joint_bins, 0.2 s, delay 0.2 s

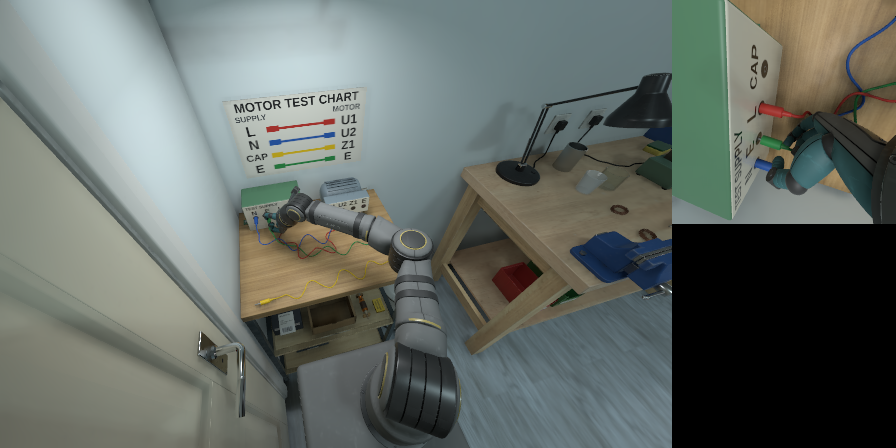R joints 31 92 87 81 87 -46 -3, 639 224 70, 60 77 -22, -9 -21 -97, 8, tips 15 26 90, 15 55 91, 5 37 62. Torso joints 573. Base. Head -14 48. Camera 14 139 694, 65 -17 -74, -25 -97 0

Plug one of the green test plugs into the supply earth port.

127 129 128 126 128 128 127 6 128 130 128 128 128 128 128 128 128 128 128 128 128 128 128
